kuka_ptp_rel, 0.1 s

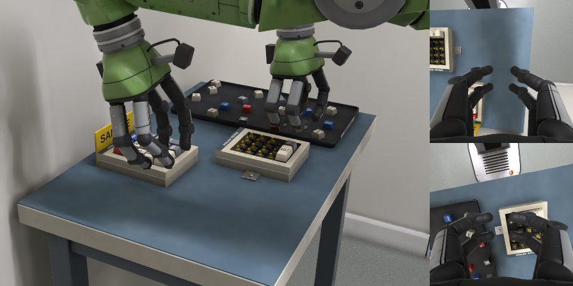R joints -29 -17 47 74 130 143 73, 371 -11 56, -15 3 -99, 16 99 0, 24, tips 18 -20 130, 18 20 130, -18 20 130, -18 -20 131. L joints 9 2 63 30 121 151 19, 477 251 101, -31 -11 -95, -2 99 -11, 30, tips 18 23 146, 18 -23 147, -18 -23 147, -18 23 147. Torso joints 819. Base. Camera 126 841 452, 38 -81 -44, -90 -44 2

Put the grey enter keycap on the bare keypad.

R: PTP_REL {A1 3.51, A2 0.08, A3 -0.03, A4 0.11, A5 -0.34, A6 0.32, A7 0.33}
R: GRIP(23.6)
